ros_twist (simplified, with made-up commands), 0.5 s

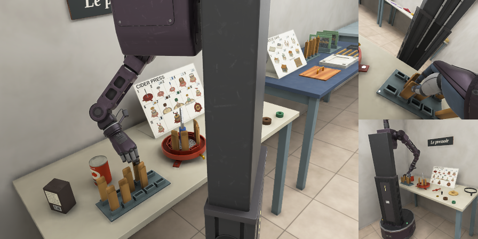R 267 -143 104, -13 -12 -98, -85 52 5, 0, tips 12 33 105, 13 47 106, 6 36 62, -8 34 55, -18 33 50. Base. Camera -186 537 670, 33 -82 -47, -94 -34 -8

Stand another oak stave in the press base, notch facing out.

twist: {linear: {x: 0.000, y: 0.002, z: 0.044}, angular: {x: 0.00, y: 0.00, z: 0.00}}
gripper: {position: 0.000}
thumb: {thumb_x: 0.001, thumb_y: 0.006, thumb_z: -0.001}
index: {index_x: 0.000, index_y: -0.005, index_z: -0.001}
middle: {middle_x: 0.000, middle_y: 0.000, middle_z: -0.003}
ring: {ring_x: 0.000, ring_y: 0.000, ring_z: -0.006}
little: {little_x: 0.000, little_y: 0.000, little_z: -0.002}
cmd_vel: {linear: {x: 0.000, y: 0.000}, angular: {z: 0.000}}
